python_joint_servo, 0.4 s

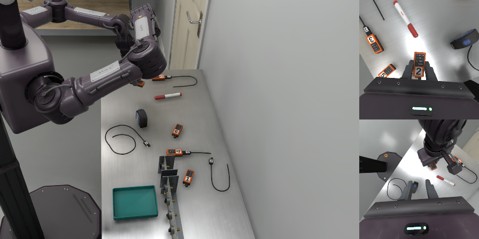R joints 119 23 -109 91 -66 35 -118, 503 -19 263, -5 28 -96, 98 21 1, 34. L joints 79 30 -83 85 -73 -9 -95, 557 64 94, 15 -25 -96, -84 -55 1, 29. Torso joints 771. Base. Camera -180 -1011 1182, 49 50 -71, 78 -62 10
right.servo_j([2.085, 0.404, -1.909, 1.597, -1.153, 0.608, -2.067])
right.gripper.move(0.034)
left.servo_j([1.372, 0.531, -1.455, 1.488, -1.271, -0.150, -1.665])
left.gripper.move(0.029)
torso.move(0.771)
base.move(0.000, 0.000, 0.000)

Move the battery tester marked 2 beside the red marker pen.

right.servo_j([2.085, 0.403, -1.908, 1.597, -1.152, 0.608, -2.066])
left.servo_j([1.334, 0.349, -1.513, 1.330, -1.179, -0.138, -1.829])
left.gripper.move(0.000)
